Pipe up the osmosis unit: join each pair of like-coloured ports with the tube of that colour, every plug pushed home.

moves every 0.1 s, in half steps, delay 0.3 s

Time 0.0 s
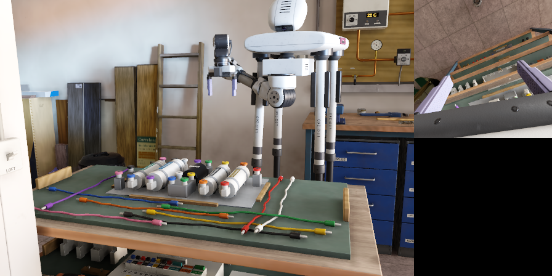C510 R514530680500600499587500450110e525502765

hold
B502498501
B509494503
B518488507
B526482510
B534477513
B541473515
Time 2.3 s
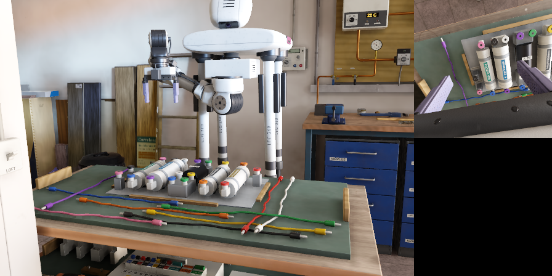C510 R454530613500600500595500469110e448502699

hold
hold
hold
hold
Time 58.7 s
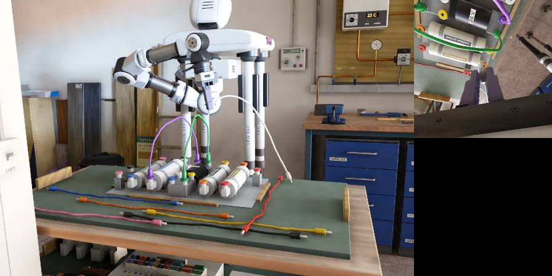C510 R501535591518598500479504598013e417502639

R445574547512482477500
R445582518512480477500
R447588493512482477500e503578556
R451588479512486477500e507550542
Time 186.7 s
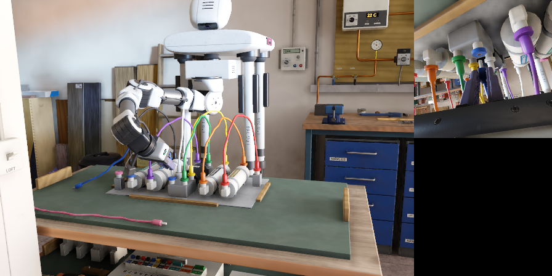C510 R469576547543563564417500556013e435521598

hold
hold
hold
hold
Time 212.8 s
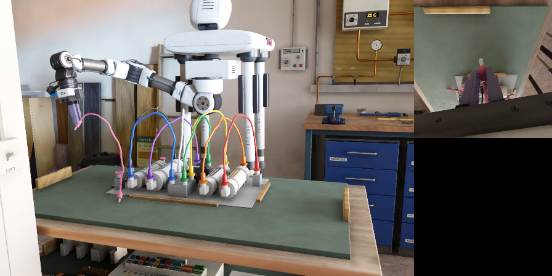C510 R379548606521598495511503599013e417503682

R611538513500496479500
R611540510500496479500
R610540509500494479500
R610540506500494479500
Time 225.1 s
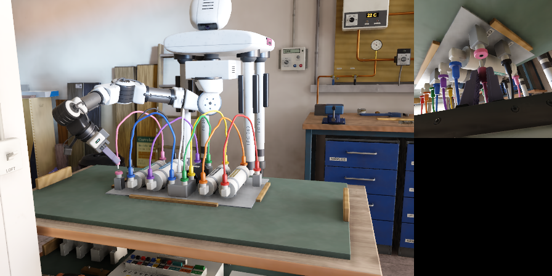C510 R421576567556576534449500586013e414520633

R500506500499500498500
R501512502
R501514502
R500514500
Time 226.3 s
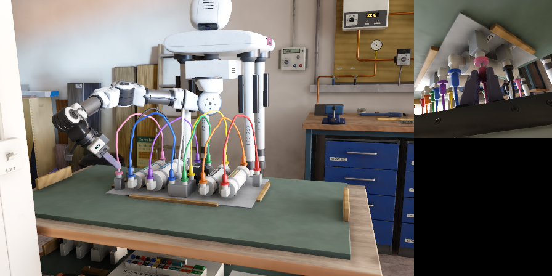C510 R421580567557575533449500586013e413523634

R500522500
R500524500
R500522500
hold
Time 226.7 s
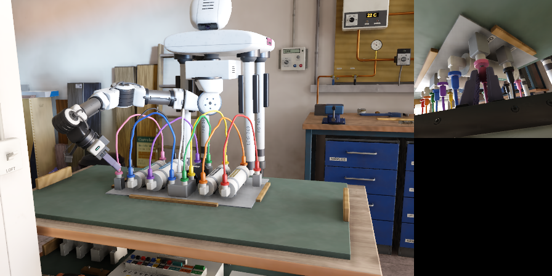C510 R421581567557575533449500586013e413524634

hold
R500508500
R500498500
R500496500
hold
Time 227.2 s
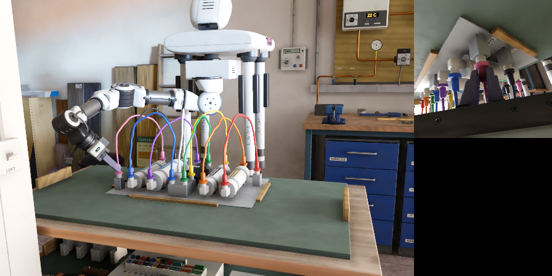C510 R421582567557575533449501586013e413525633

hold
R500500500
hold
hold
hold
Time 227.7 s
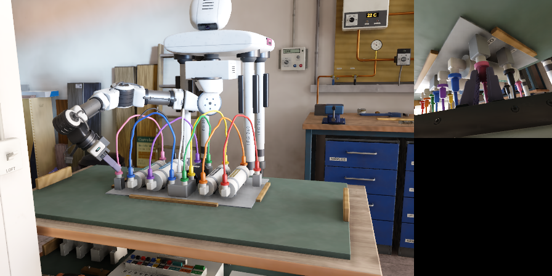C510 R421582567556576533449500586013e413524634

R500500500500500500513
hold
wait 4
R492492497
R472474482498500504500
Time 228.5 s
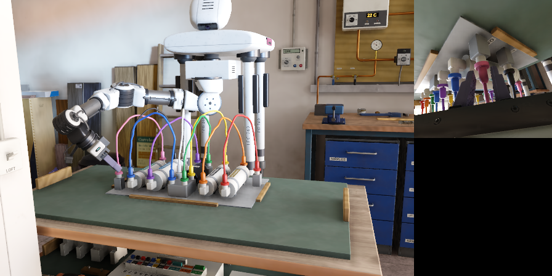C510 R421582567556576533449500586026e413524634

R457458471495500510500
R451444468488500520500
R453436472484500527540
R461434478483500530540
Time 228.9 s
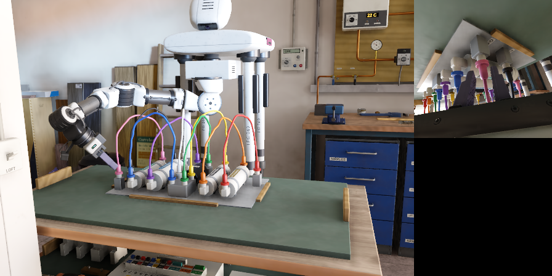C510 R417578565555577532449500586026e414523632

R466440482484500527540
R470444483487500522540
R478454487492500515540
R489476493497500505540
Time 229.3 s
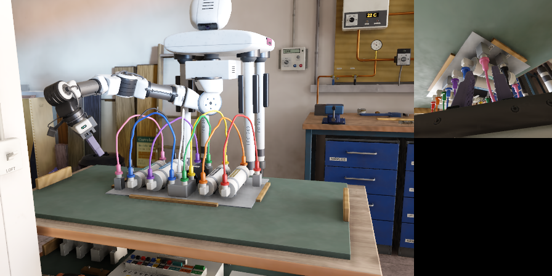C510 R408565559539589523449500586037e416513630

R496494498498500501540
R500502500500500500531
hold
hold
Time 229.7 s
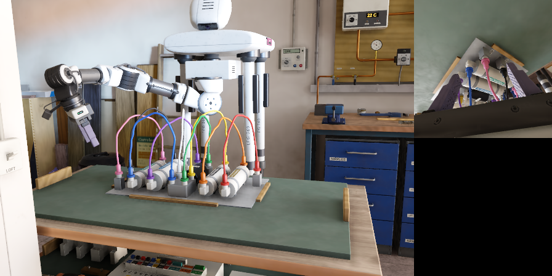C510 R404557557531593518449500586086e418507631

hold
hold
hold
hold
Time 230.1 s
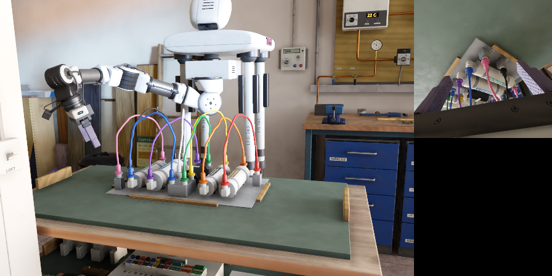C510 R404557557531593518449500586110e418507631

hold
hold
hold
hold
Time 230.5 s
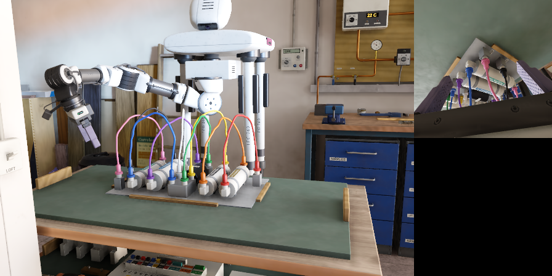C510 R404557557531593518449500586110e418507631

hold
hold
hold
hold
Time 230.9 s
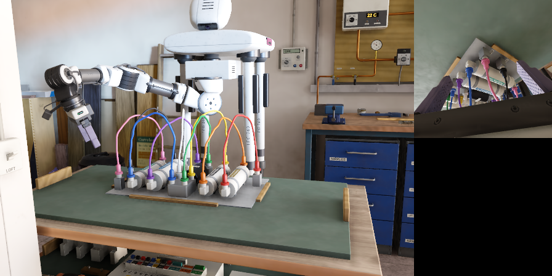C510 R404557557531593518449500586110e418507631

done
